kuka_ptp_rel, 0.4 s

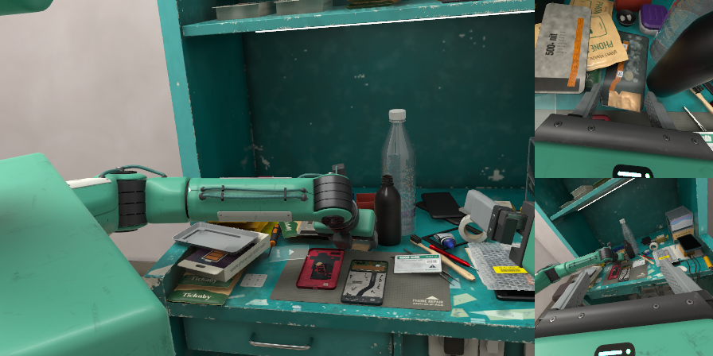R joints 42 40 -25 134 -114 51 24, 515 -76 309, 52 85 -13, 81 -53 -24, 110. L joints 63 55 -71 90 31 -74 -101, 728 470 16, 55 43 -71, 61 -79 0, 68. Torso joints 493. Camera 96 -348 516, 45 83 -32, 86 -50 -9

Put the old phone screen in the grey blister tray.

R: PTP_REL {A1 0.00, A2 0.01, A3 0.03, A4 0.09, A5 -0.03, A6 0.02, A7 0.06}
L: PTP_REL {A1 1.16, A2 0.25, A3 0.91, A4 0.20, A5 4.35, A6 -1.89, A7 -2.23}
L: GRIP(58.0)
